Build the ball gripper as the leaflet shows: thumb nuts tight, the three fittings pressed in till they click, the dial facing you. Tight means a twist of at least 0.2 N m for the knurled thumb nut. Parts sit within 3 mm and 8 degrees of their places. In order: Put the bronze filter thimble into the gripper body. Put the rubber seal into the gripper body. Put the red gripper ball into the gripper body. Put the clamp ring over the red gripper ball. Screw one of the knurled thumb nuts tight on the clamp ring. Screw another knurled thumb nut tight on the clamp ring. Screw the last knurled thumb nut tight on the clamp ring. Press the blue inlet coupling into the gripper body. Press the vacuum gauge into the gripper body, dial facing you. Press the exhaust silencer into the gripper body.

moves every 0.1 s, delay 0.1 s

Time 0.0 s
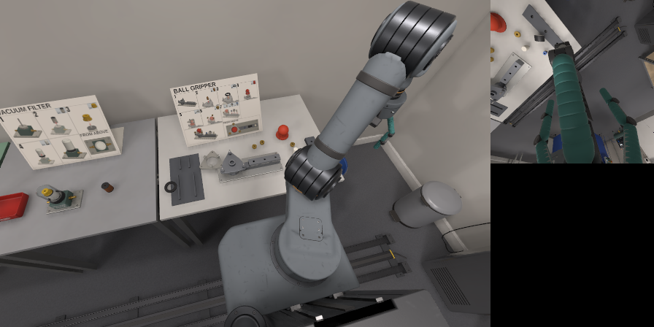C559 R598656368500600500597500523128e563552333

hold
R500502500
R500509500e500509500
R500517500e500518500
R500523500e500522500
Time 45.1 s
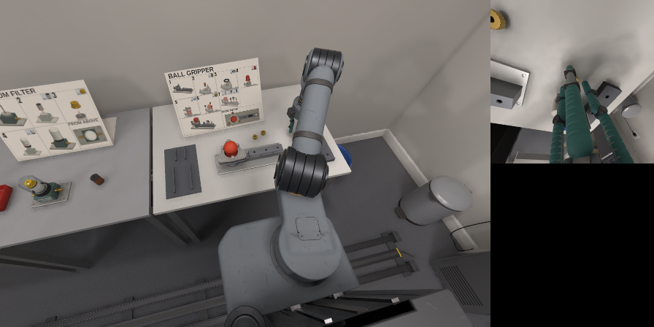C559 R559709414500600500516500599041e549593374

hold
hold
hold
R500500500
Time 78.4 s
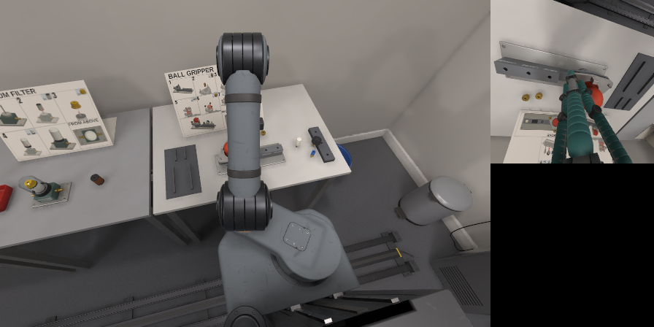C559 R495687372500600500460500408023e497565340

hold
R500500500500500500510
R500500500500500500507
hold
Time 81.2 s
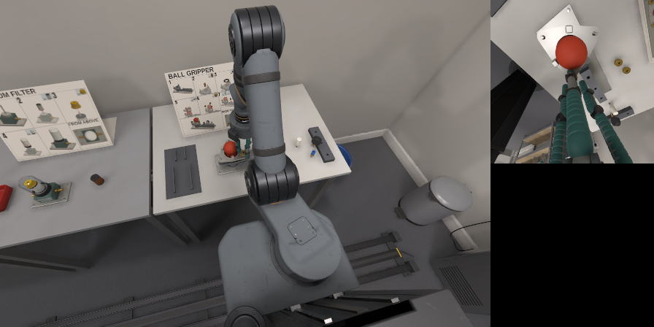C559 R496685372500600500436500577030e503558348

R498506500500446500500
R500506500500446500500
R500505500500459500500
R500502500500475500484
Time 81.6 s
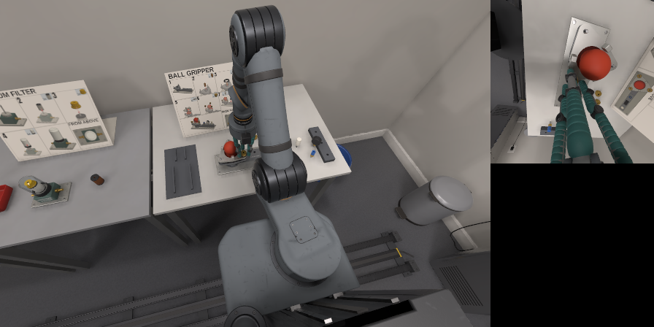C559 R496687372500600500401500513030e503560350

R500500500500488500500
hold
R500500500500500501500
hold
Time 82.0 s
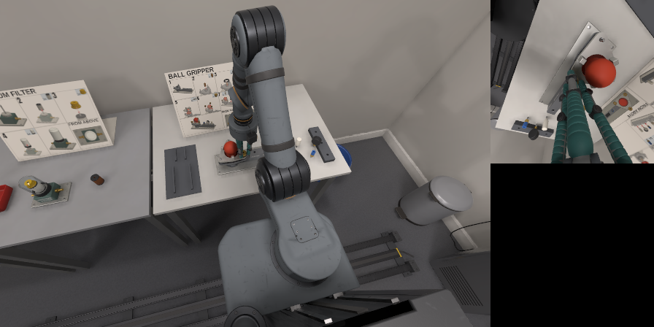C559 R496687372500600500400500502024e504560350

hold
hold
hold
R500500500500502500500
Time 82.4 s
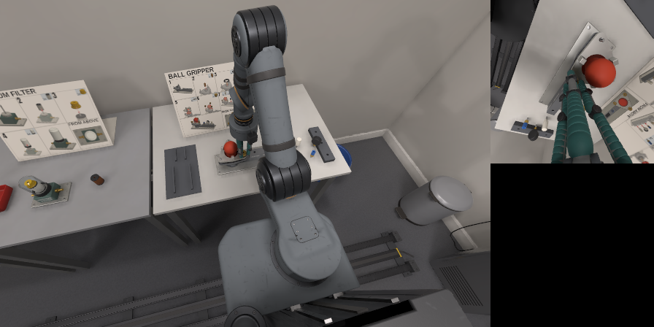C559 R496687372499600500400499502023e504560350

R500500500500518500500e494500497
R500500500500538500500
R500500500500548500500
R500500500500551500500
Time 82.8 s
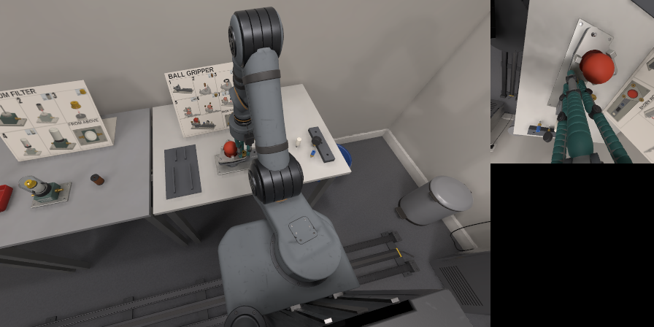C559 R496687372500600500407500538023e503560349

R500500500500553500500
R500500500500552500500
R500500500500536501500
R500500500500516501500
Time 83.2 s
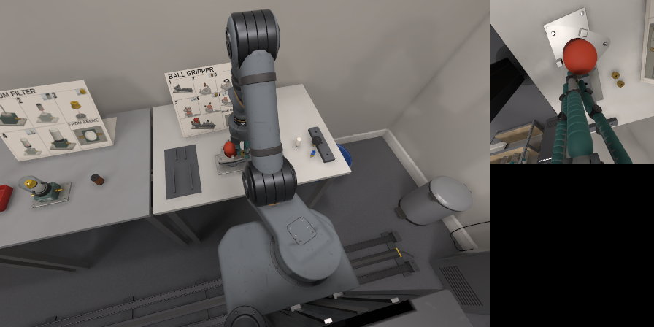C559 R496687372500600500455500589024e501560348

hold
hold
R500500500500510500500
R500500500500517500500
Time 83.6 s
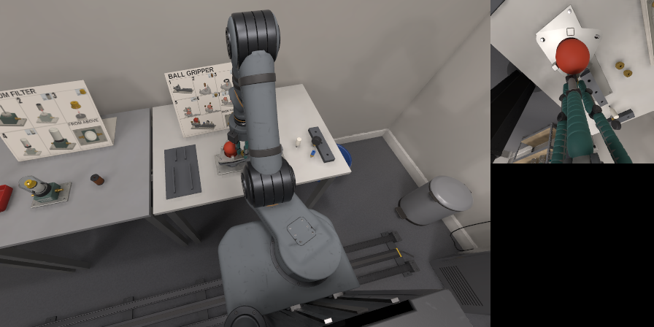C559 R495687372500600500463499593024e501560348

R500500500500513500500
hold
hold
R500500500500509500500
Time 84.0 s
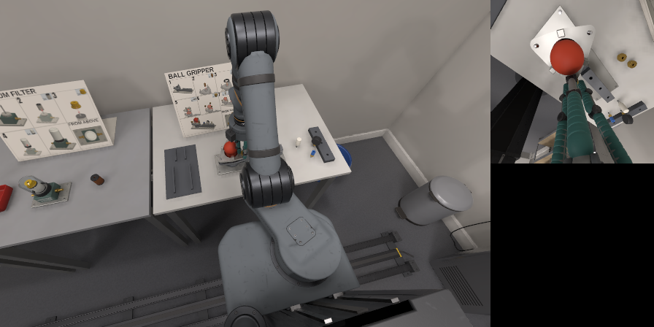C559 R495688372500600500477500597023e501560348

R500500500500516500500
R500500500500512500500
hold
hold
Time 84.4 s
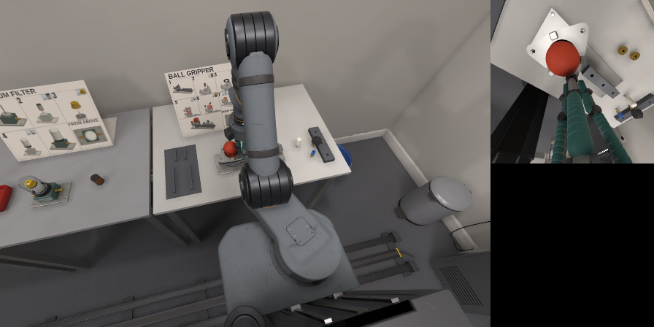C559 R495688372500600500491500600023e500560348

R500500500500502500510
R500500500500502500505
hold
hold
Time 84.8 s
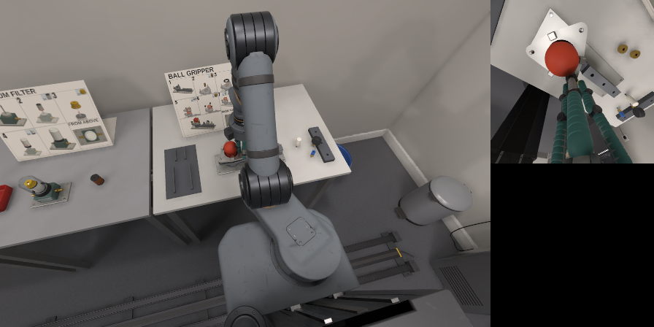C559 R496687372500600500493500600028e500560348

R500498500
R500487500
R501475501500499500500
R503470506500497500500
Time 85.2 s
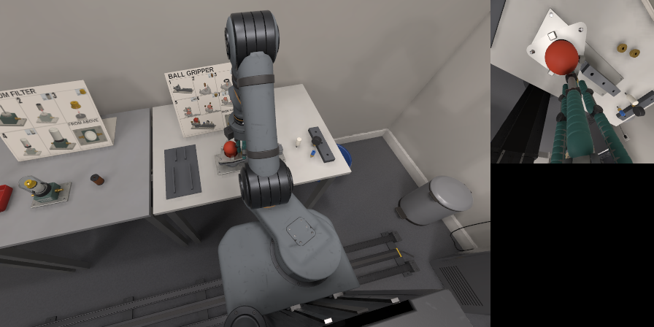C559 R496684372500600500493500600028e502557343

R505472513500494500516
R508487523499489500500
R511504532499484500500
R513519536500482500500
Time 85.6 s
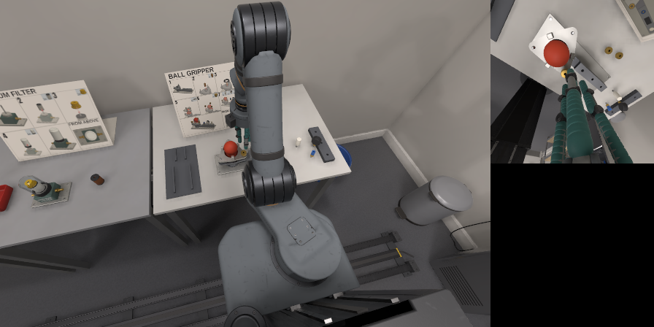C559 R498675379500600500481500598037e506556346

R514528538500482500500
R514533537501482500500
R514535537501482500500
R513535537501482500500
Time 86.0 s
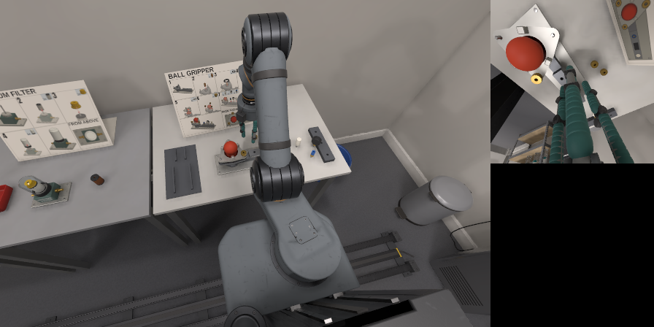C559 R505689397500600499452501588044e510570362

R512534535501483501500
R510528527502486501500
R507520518502491500500
R503510509502495500500
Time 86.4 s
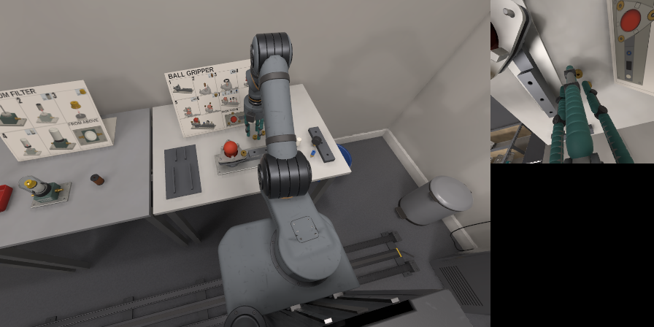C559 R509701408500600499436501577044e514583371

hold
hold
hold
R500508502
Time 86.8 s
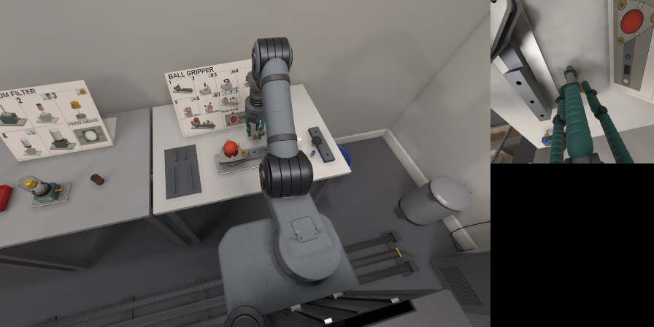C559 R509702410500600500434500575044e514584372

R499515504
R499516503
R500513501
R500507500
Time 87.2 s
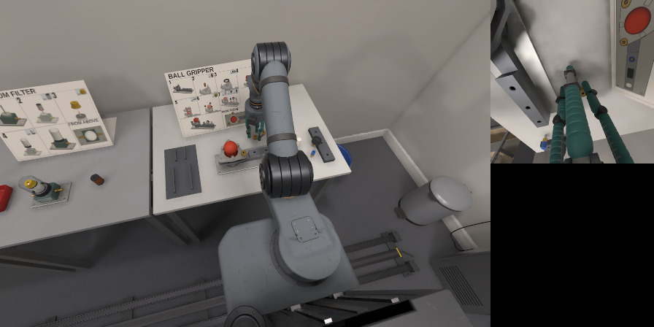C559 R509708411500600500434500575044e514589373

R500502499
hold
R500500500500500500470
hold
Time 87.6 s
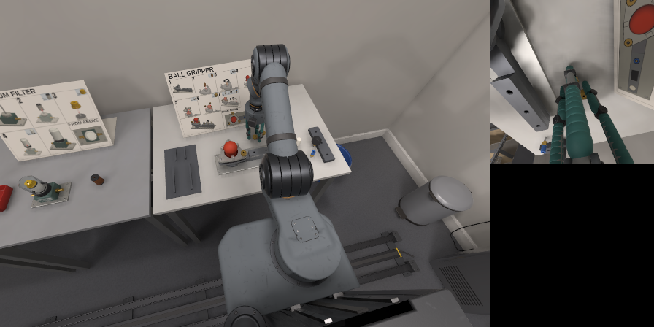C559 R509709410500600500434500575044e514589374

hold
hold
hold
hold
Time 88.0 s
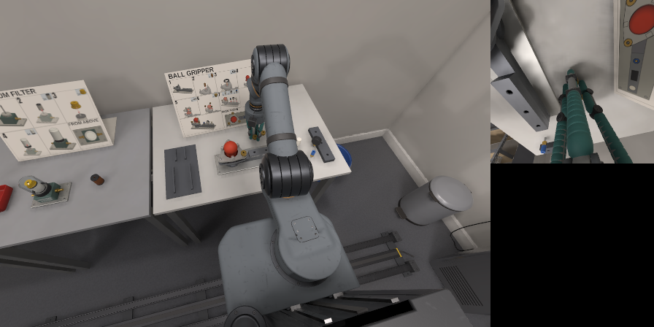C559 R509709411500600500434500575025e514590374

hold
hold
R500499500
R497491498500498500500
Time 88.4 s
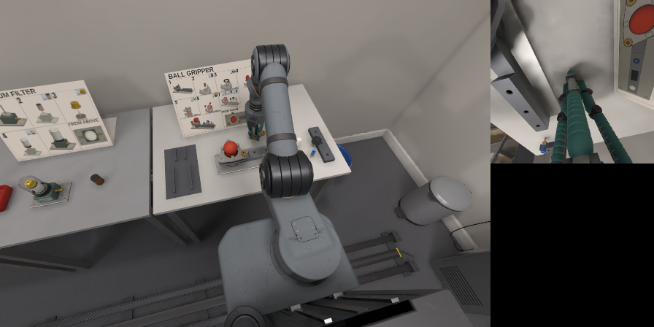C559 R509709411500600500434500575024e514589374

R493482495500496500500
R485475490500491500500
R478472486499487500500
R474473484499484500500
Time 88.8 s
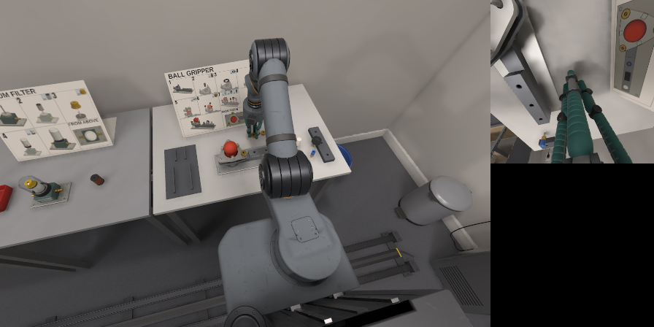C559 R504700408500600501427499568024e510580369

R474476482499483500500
R474478482499484500500
R474479483499484500500
R473480483500483500500
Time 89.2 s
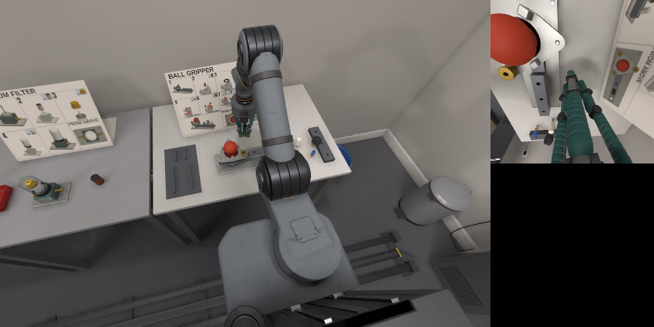C559 R493690400500600500412499548024e503571361

R474482483500484500500
R475484483499485500500
R477489484499485500500
R485497489500490500500
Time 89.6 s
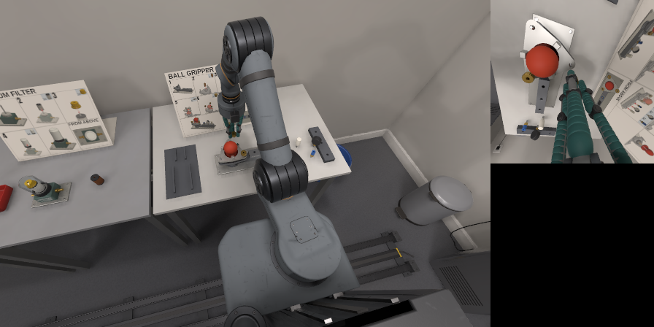C559 R482682392500600500403500525024e497566354

R492504495500495500500
R497505498
hold
hold
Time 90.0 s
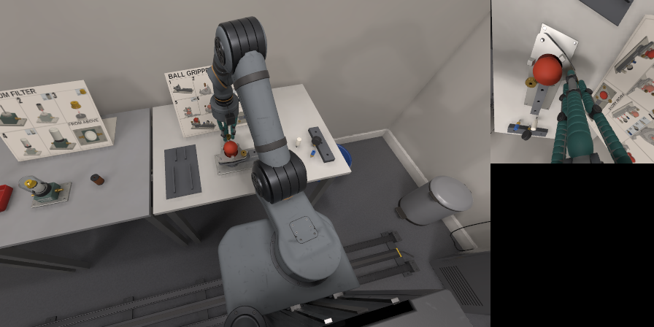C559 R479683390500600500402500518024e495566354

hold
R500501500
R500503501
R499503500
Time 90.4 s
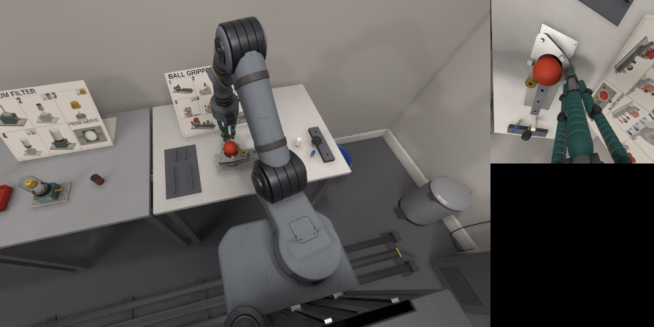C559 R479684390500600500402500518024e495566354

R499503500
R500504500
R500504500
R500504500
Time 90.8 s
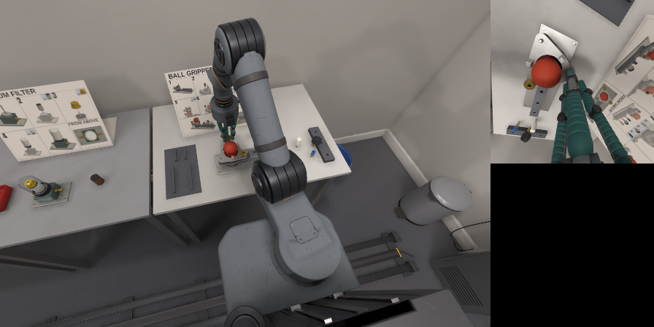C559 R479685390500600500402500518024e495567355

R500504500
R500503500
hold
hold
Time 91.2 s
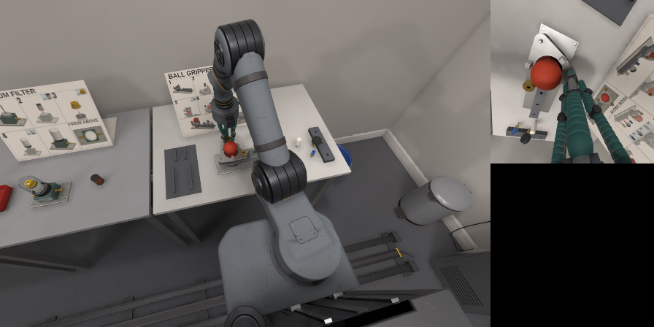C559 R479686390500600500402500518024e495568356

R500501501500522500500
R500500500500545500500
R500500500500554500500
R500500500500555500500e494501497
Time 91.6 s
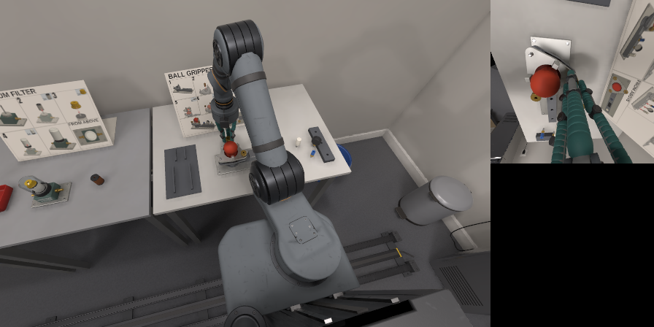C559 R479686390500600500432500574024e494568355

R500501500500554500500
R500501500500554500500
R500501500500554501500
R500500500500554501500
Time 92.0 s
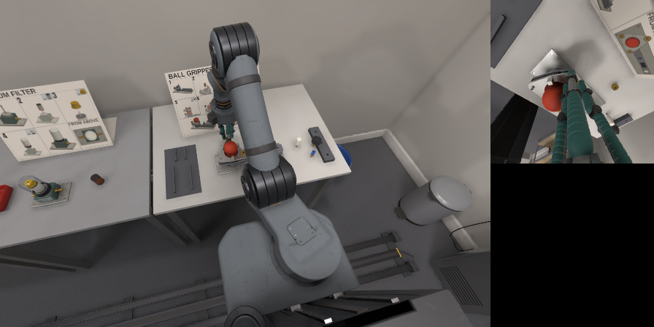C559 R479687390500600500498500600024e492568354

R500501500500554500500
R500501500500554500500
R500501500500555501500
R500501500500554501500
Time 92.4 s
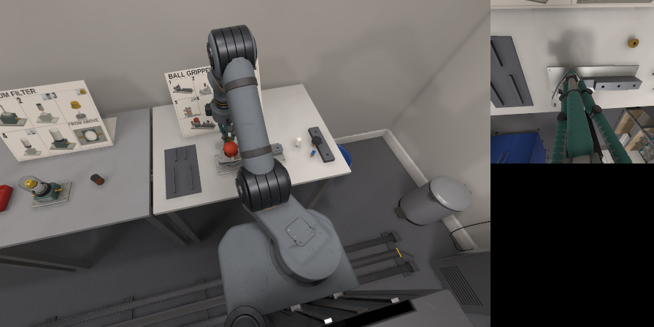C559 R479687390500600500572500570024e491569353

R500501500500554500500
R501501500500554500500e496504494
R501501500500555501500
R501501500500554500500
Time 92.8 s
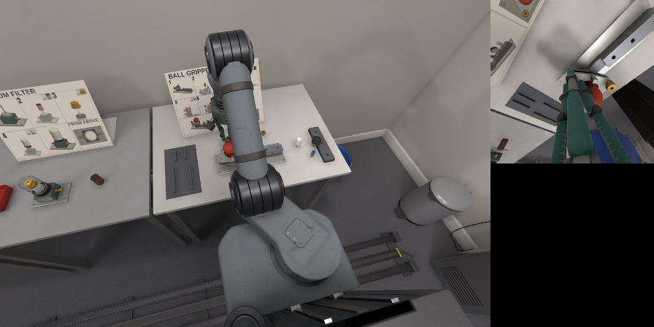C559 R479686390500600500600500494024e489571351

R501501500500554500500
R501501500500555500500
R501501500500555500500
R501501500500554500500
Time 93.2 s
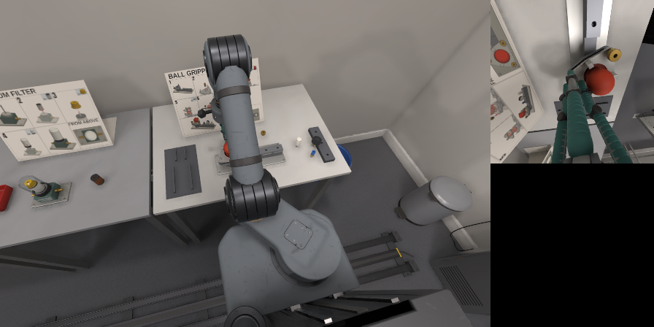C559 R479686390500600500555500417023e488572350

R501501500500554500500
R501501500500554500500
R501501500500554500500
R501501500500551500500
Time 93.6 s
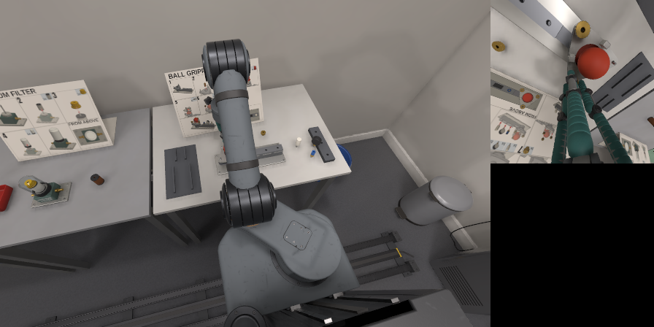C559 R479687390500600500487500401023e488573348

R501501500500532500500
hold
hold
R501501500500500500500
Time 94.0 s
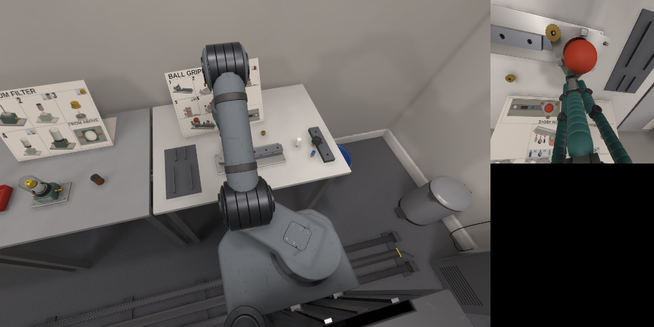C559 R479687390500600500459500409023e487574347

hold
R500500500
hold
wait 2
R500500500500500500510
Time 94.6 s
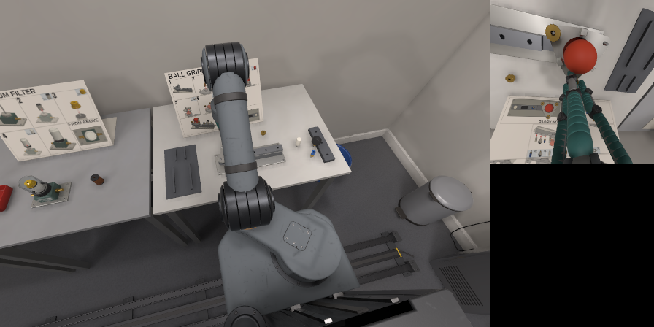C559 R478687390500600500459500409023e487574347

R500500500500500500506
hold
hold
R500500500500498500500
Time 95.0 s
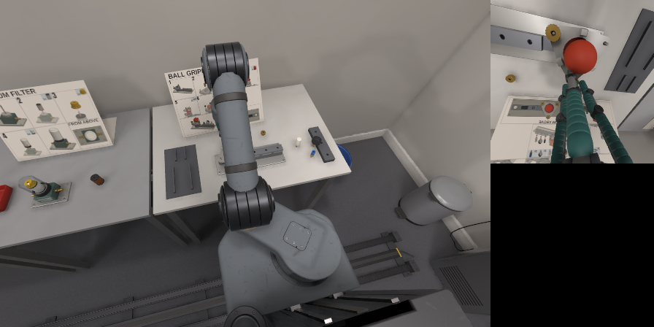C559 R478687390500600500459500409030e487574347

R500498500500481500500
R500495500500459500500
R500493501500448500500
R500493502500445500500
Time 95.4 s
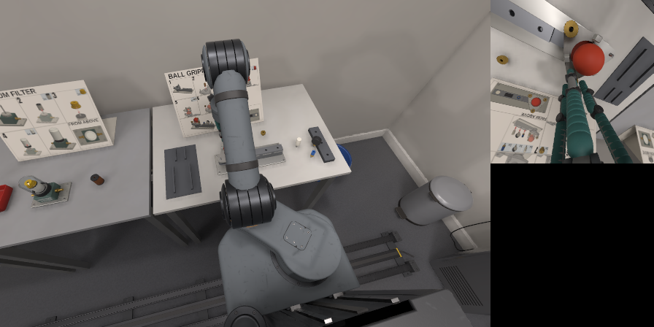C559 R478685390500600500509500400030e488572348

R500495502500444500500
R499498503500444500500
R499500502500445500500
R500500501500445500500
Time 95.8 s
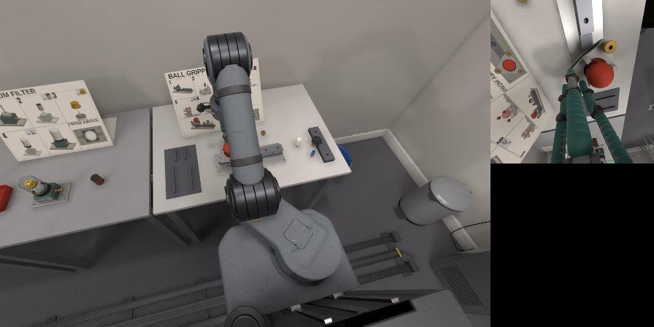C559 R478683391500600500580500441030e489570349

R500500500500445500500
R500500500500445500500
R500500500499445500500
R500500500499445500500
